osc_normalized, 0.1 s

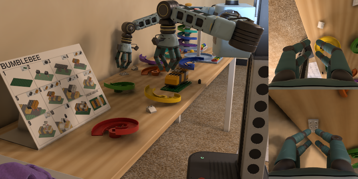R 622 -153 53, 14 15 -98, -72 69 0, 9, tips 18 -13 131, 19 12 131, -19 13 131, -19 -13 131. L 310 389 190, -1 -2 -100, 87 -50 0, 13, tips 19 14 131, 19 -15 131, -19 -14 131, -19 14 131. Base. Camera 188 1657 492, 19 -94 -30, -98 -20 0

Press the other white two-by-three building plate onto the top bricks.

[0.000, 0.002, -0.030, 0.000, 0.000, 0.000, 0.84, 0.000, 0.000, 0.000, 0.000, 0.000, 0.000, 0.000, 0.000, 0.000, 0.000, 0.000, 0.000, 0.000, 0.000, 0.000, 0.000, 0.000, 0.000, 0.76, 0.000, 0.000, 0.000, 0.000, 0.000, 0.000, 0.000, 0.000, 0.000, 0.000, 0.000, 0.000, 0.000, 0.000, 0.000]
